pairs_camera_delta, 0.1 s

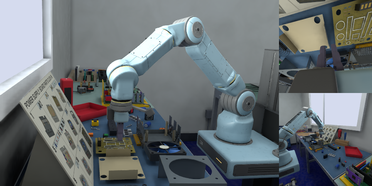R -62 137 875, -6 98 21, -17 -22 96, 14. Base. Camera 411, 6 -98 -21

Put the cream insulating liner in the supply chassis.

position x=-2 y=+7 z=+3 | base forward=+0 left=+0 turn_left=+0.0
